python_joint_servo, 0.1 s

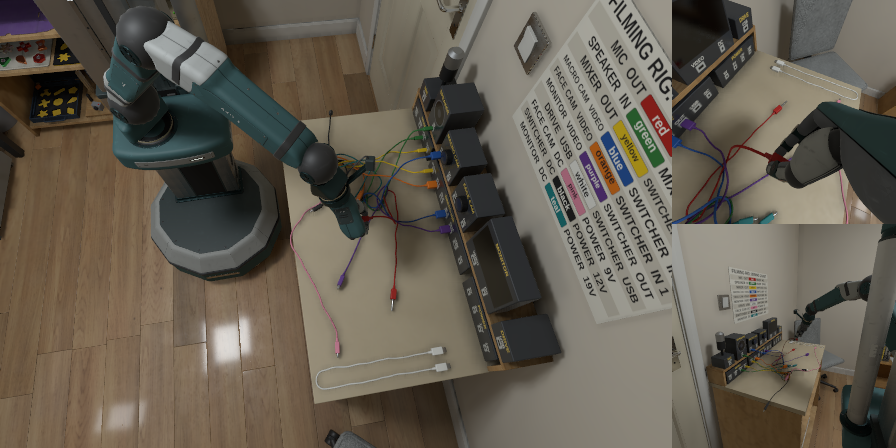R joints -49 28 86 38 63, 451 503 167, -33 44 -84, 93 -2 -37, 2, tips 16 34 124, 16 58 126, 7 45 63. Torso joints 506. Base. Camera 779 342 996, -37 10 -92, 18 98 4
arm.servo_j([-0.852, 0.492, 1.508, 0.670, 1.102])
arm.gripper.move(0.002)
arm.move_thumb(0.016, 0.034, 0.124)
arm.move_index(0.016, 0.058, 0.126)
arm.move_middle(0.007, 0.045, 0.063)
torso.move(0.506)
base.move(0.000, 0.000, 0.000)

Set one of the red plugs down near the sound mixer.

arm.servo_j([-0.934, 0.446, 1.466, 0.887, 1.421])
arm.gripper.move(0.000)
arm.move_thumb(0.018, 0.054, 0.117)
arm.move_index(0.019, 0.039, 0.118)
